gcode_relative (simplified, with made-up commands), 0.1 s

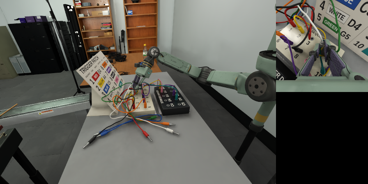R 774 -177 78, 40 54 -74, 80 -59 0, 13. Base. Camera 579 494 447, 22 -84 -49, -97 -22 -6

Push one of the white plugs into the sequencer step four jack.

G91 G1 X0.0 Y0.0 Z-2.0 A0.0 B0.0 C0.0 S0.0
